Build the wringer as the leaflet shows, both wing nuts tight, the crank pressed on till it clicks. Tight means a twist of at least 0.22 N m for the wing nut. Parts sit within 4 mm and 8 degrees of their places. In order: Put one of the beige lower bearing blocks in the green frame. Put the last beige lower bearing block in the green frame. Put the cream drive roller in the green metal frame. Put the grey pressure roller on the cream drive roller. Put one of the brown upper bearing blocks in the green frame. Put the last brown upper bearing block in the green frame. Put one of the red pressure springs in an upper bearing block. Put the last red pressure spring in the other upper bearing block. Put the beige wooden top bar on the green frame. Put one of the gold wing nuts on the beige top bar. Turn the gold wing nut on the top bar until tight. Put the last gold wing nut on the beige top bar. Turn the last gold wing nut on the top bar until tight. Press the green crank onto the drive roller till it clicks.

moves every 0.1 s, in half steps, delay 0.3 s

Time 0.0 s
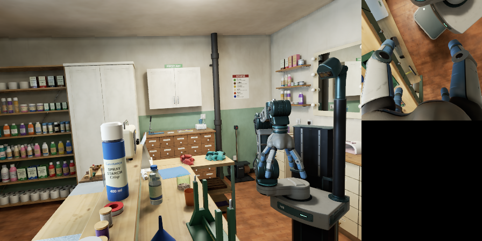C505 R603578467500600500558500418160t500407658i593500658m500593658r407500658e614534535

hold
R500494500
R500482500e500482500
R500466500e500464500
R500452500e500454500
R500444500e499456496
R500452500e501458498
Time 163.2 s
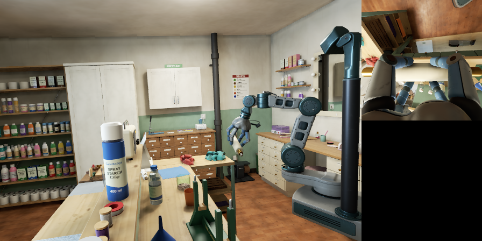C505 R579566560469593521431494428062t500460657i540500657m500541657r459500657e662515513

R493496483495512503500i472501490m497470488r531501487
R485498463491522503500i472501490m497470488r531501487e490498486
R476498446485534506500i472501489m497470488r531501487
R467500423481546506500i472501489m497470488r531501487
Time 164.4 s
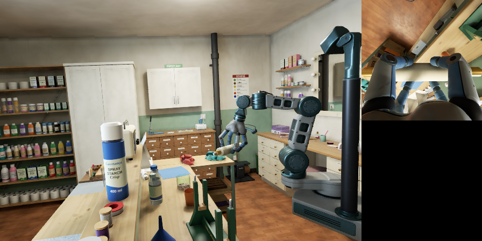C505 R564567525474595515404473501062t500459657i541500657m500541657r459500657e650514498

R456500403477564505500i472501489m496470488r531501487
R457500401477564505500i472501489m496470488r531501487
R456500403478564503500i472501489m496470488r531501487
R456498403478562503500i472501489m496470488r531501487
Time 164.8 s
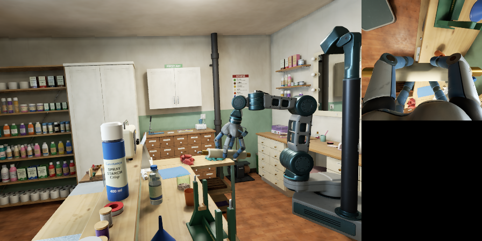C505 R554568505476597511416474548062t500459657i541500657m500541657r459500657e642513494

R456500403480562504500i472501489m496470488r531501487
R456500403480564502500i472501489m496470488r531501487
R456498403478564501500i472501489m496470488r531501487
R456498403478564501500i472501489m496470488r531501487
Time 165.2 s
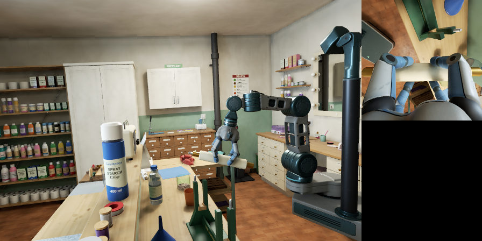C505 R545569484478597506449483584062t500460657i541500657m500541657r459500657e630513487

R456498403481564500500i472501489m496470488r531501487
R461500413484558499500i472501489m496470488r531501487
R466502425485548499500i472501489m496470488r531501487
R470500437487542500500i472501489m496470488r531501487e471530435
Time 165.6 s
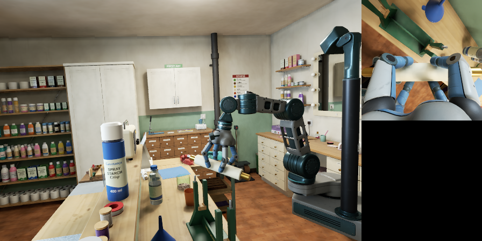C505 R535570463481598502494497600062t500460657i541500657m500541657r459500657e618515478

R476502439487540500500i472501489m496470488r531501487e481526437
R479508438490538499500i472501489m496470488r531501487e485530449
R479510455492532499500i472501489m496470488r531501487e482534458
R485506474494522500500i472501489m496470488r531501487
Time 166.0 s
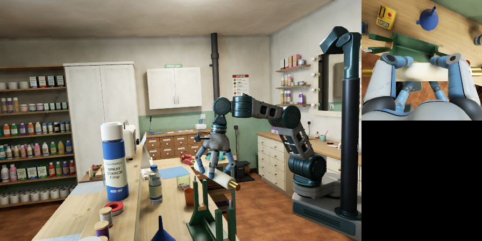C505 R528571448483598498530507595062t500460657i541500657m500541657r459500657e607521465

R491502482497512501500i472501489m496470488r531501487
Ri472501489m496470488r531501487
Ri472501489m496470488r531501487
R502494501500500500500i472501489m496470488r531501487
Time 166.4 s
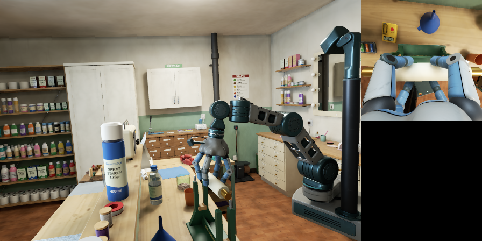C505 R524573438483598496549512586062t500460657i541500657m500541657r459500657e603527456

Ri472501489m496470488r531501487
Ri472501489m496470488r532501487
Ri472501489m496470488r532501487
Ri472501489m496470488r531501486
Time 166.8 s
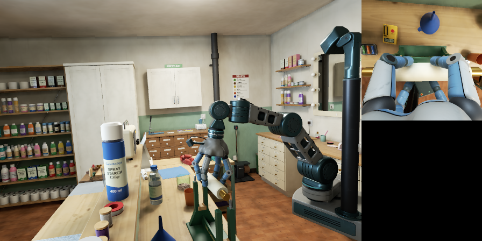C505 R524573438483598496551512585062t500460657i541500657m500541657r459500657e603528455

Ri472501489m496470488r531501486
R501502503i472501489m496470488r531501487
R501510504502502501500i472501489m496470488r531501487e504494506
R501520504i472501489m496470488r531501487e508488513
R503526505i472501489m496470488r531501487
R503528503i472501489m496470488r531501487
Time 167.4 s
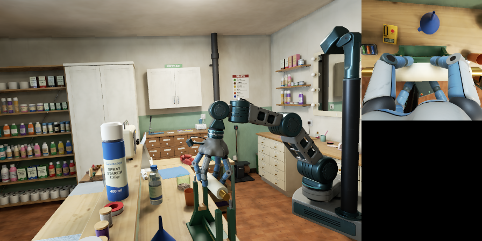C505 R524574438483598496550512586062t500460657i541500657m500541657r459500657e603528456

R502524501i472501489m496470488r531501487
R502524501i472501489m496470488r531501487
R501526503i472501489m496470488r531501487
R502532501i472501489m496470488r531501487
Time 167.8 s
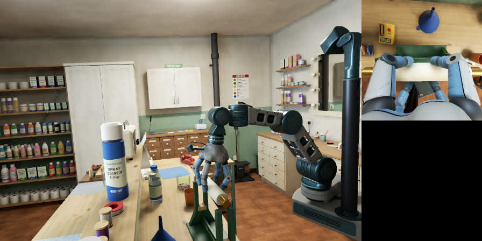C505 R524580438483598497551511585062t500460657i541500657m500541657r459500657e604526458

R502542501i472501489m496470488r531501487
R502550501i472501489m496470488r531501487
R502552501i472501489m496470488r531501487
R502552501i472501489m496470488r531501487
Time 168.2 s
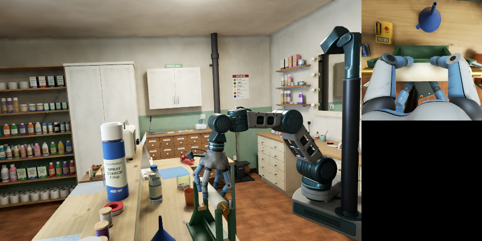C505 R524586438483598497551512585062t500460657i541500657m500541657r459500657e605525458

R501552503i472501489m496470488r531501487
R503546503i472501489m496470488r531501487
R504536501i472501489m496470488r531501487
R502526501i472501489m496470488r531501487
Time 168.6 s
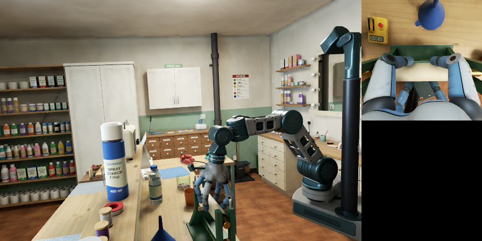C505 R524598438483598497551512585062t500460657i541500657m500541657r459500657e605526458

R502520501i472501489m496470488r531501487
R501514503i472501489m496470488r531501487
R502508501i472501489m496470488r531501487
Ri472501489m496470488r531501487
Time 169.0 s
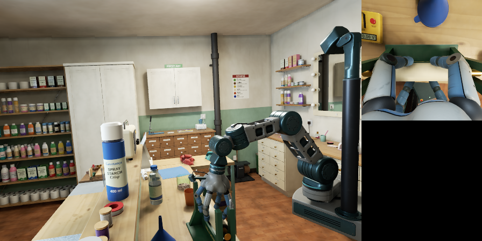C505 R524607439483598497551512585062t500460657i541500657m500541657r459500657e604527458

Ri472501489m496470488r531501487
R502496501i472501489m496470488r531501487
Ri472501489m496470488r531501487
Ri472501489m496470488
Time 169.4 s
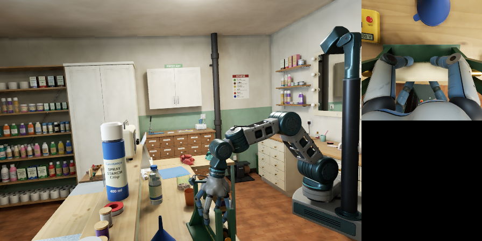C505 R524610439483598497551512585062t500460657i541500657m500541657r459500657e603527458

R500498500t500509498i485500496m498484495r517500495
Rt500501500i499500500m500501500r499500500
Rt500498500i502500500m500502500r498500500
R502498501t500496500i504500500m500504500r496500500
Rt500493500i507500500m500506500r494500500
Rt500492500i507500500m500507500r493500500
Rt500495500m500504500r496500500
Rt500499500i502500500
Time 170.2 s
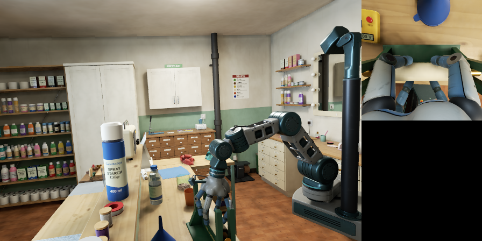C505 R524610439483598497551512585068t500457657i543500657m500544657r456500657e603527458

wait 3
R500494500
R500488500
R500474500
R500456500
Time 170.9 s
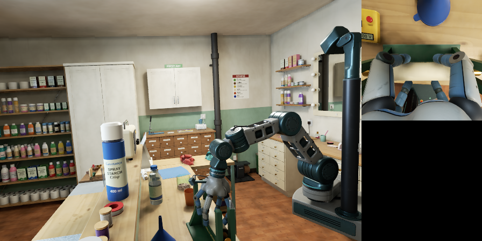C505 R524610439483598497551512585080t500451657i549500657m500549657r451500657e603527457

R501436503
R501424503
R500414500e504498499
R501412503501498498500e503500499
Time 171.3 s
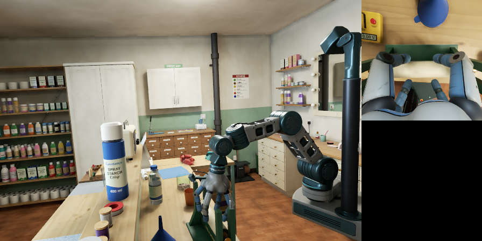C505 R524605438483598497551512585080t500451657i549500657m500549657r451500657e604526458

R508420513503488499500
R515432532506478502500
R524452554510462508500
R535468573515446511500
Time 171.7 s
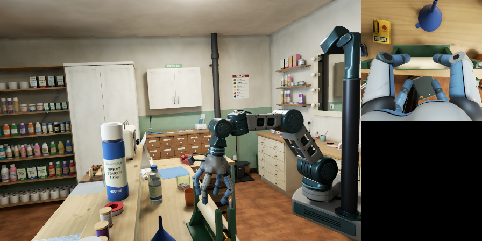C505 R524587439483598497551512585080t500451657i549500657m500549657r451500657e606525458

R544480590519434513500
R546486602523428512500
R547490604527426507500
R548490602529424501500
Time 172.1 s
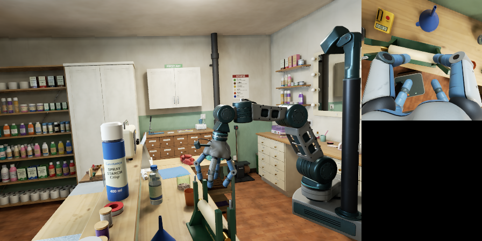C505 R529576449478598498526507596080t500451657i549500657m500549657r451500657e614519463

R548492602530426497500
R548492602530426497500e545494517
R548490602531426496500e540496513
R546490602532426494500e534498513
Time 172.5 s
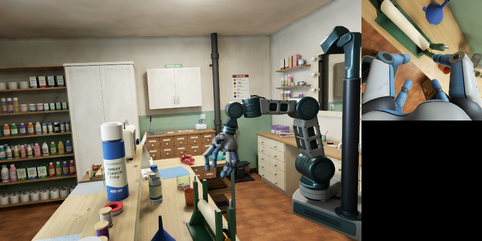C505 R539574471472596502472490595080t500451657i549500657m500549657r451500657e629514470

R545490604530428491500e527500515
R545492604528428491500e522502516
R547490604529426489500
R547490604530426487500
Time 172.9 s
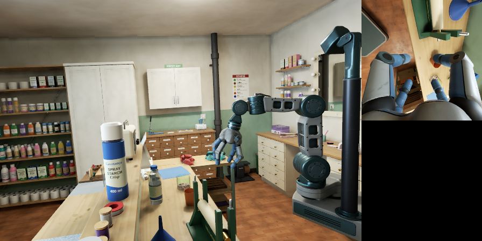C505 R549572492471595508427473563080t500451657i549500657m500549657r451500657e639513474

R545492604528426486500
R545492604527426488500
R547490604527428488500
R548490602529428489500
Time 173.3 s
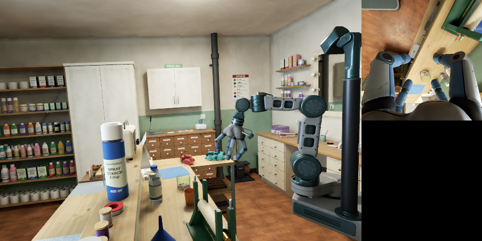C505 R559570514472595512405471510080t500451657i549500657m500549657r451500657e643513477

R546490602529426489500
R546492602528428491500
R543492592527436490500e489500526
R537494578522446491500e488498523
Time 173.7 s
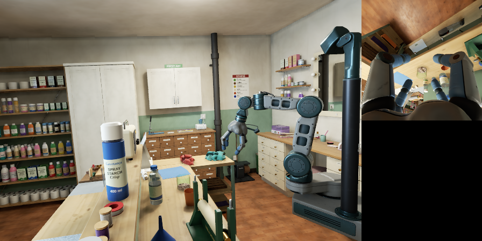C505 R568568536472595516413482454080t500451657i549500657m500549657r451500657e644514482

R525494553517462493500
R516498535510476495500
R507498517505488497500
hold
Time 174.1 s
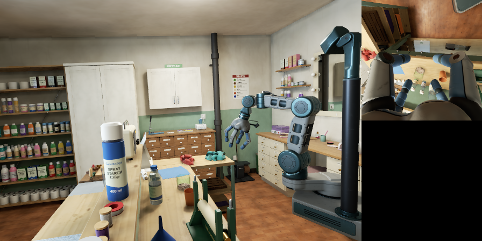C505 R577567555470593520444500417080t500451657i549500657m500549657r451500657e642514488

hold
hold
hold
hold
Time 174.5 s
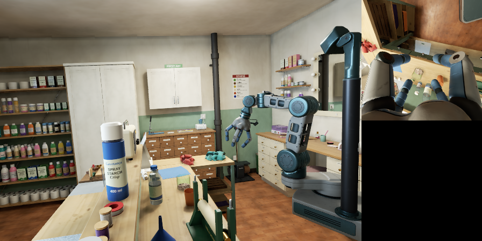C505 R579566560470593521454505411080t500451657i549500657m500549657r451500657e642514490

hold
R501502498
hold
R500500500
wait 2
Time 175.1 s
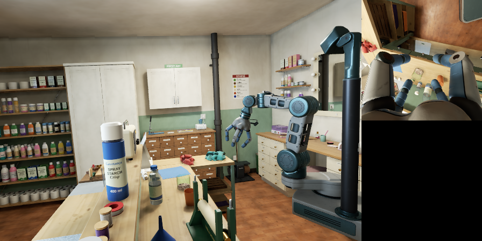C505 R579566560470593521454505412080t500451657i549500657m500549657r451500657e642514490

B504500496
B510500490
B517500482
B525499474
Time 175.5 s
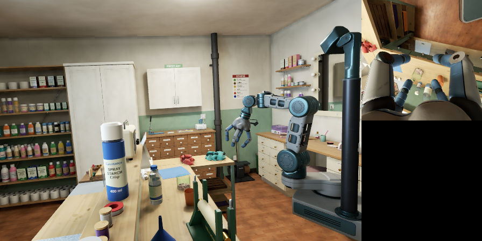C505 R579566560470593521453505412080t500451657i549500657m500549657r451500657e642514490

R501500503 B532499467
B538499462
B544498456
B549498449
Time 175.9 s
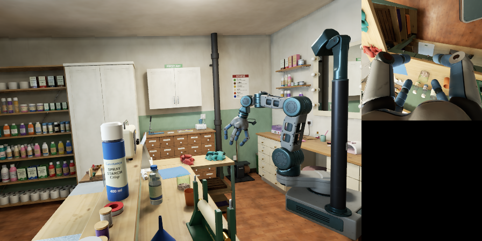C505 R580566574471593523448505415080t500451657i549500657m500549657r451500657e638514498

R501502504 B554497444
B559497440
B564496436
R501500503 B567496433
